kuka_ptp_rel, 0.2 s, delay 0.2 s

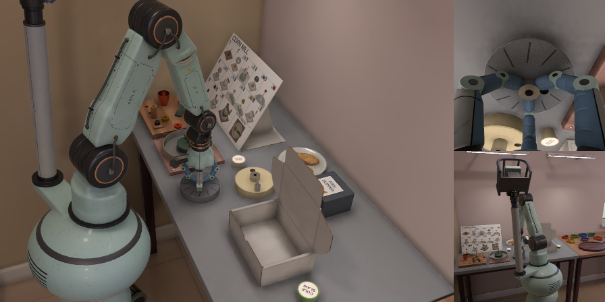R joints 4 18 139 1 16 -53, 303 -21 29, 0 0 -100, 66 75 0, 21, tips 0 -19 132, 16 9 132, -16 9 132. Torso joints 291. Base. Camera -474 -962 1082, 55 58 -60, 74 -67 3

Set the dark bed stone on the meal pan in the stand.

PTP_REL {A1 0.01, A2 -1.52, A3 -0.16, A4 -0.07, A5 1.70, A6 0.06}
GRIP(6.6)
SET_thumb({thumb_x 0.0, thumb_y 3.6, thumb_z -3.7})
SET_index({index_x -4.1, index_y -2.1, index_z -5.6})
SET_middle({middle_x 4.2, middle_y -1.9, middle_z -5.4})
